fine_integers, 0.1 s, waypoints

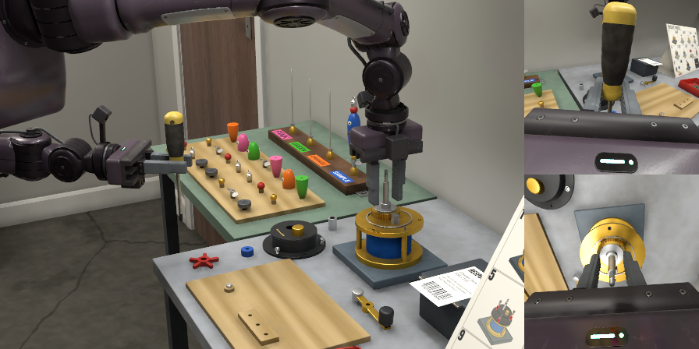R 501 -448 123, 0 0 -100, 90 -44 0, 33. L 332 -138 161, 50 -87 0, -87 -50 0, 23. Base. Camera -629 -1207 693, 69 63 -36, 67 -75 -4
50134,-44756,12349,26693,16559,-36,3321,33192,-13752,16143,15814,-9145,15876,2325,0,0,0

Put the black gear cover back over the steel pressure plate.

50089,-44734,14931,26624,16659,-24,3321,33129,-13729,16182,15773,-9123,15906,20,18,-58,9
